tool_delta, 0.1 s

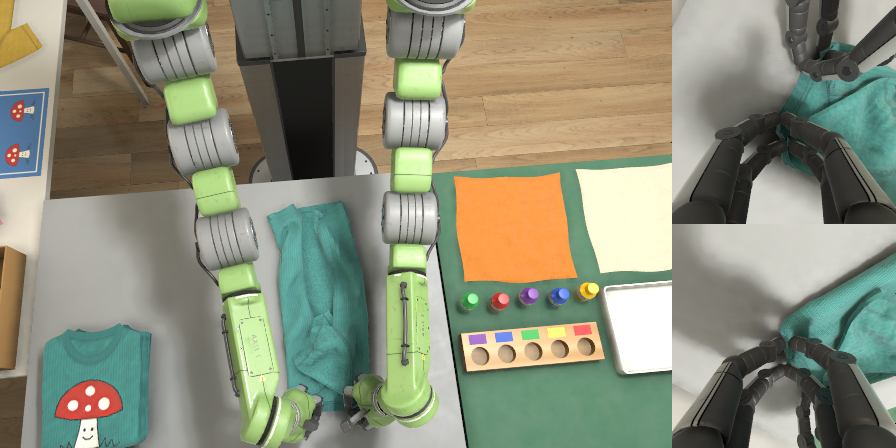R -55 1159 -20, 23 97 3, 37 -12 92, 0, tips 18 -3 147, 18 12 147, -18 5 147, -18 -4 147. L 45 1158 -1, -31 95 -4, -51 -13 85, 0, tips 18 3 147, 18 -11 147, -18 -4 146, -18 12 146. Base. Camera 1179, 0 95 32, 100 0 0

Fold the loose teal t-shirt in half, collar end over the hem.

R500502494500500499500t500532478i500454468m500456464r500544464 L501502495500500500500t500467476i500547465m500541467r500456468 B500500500
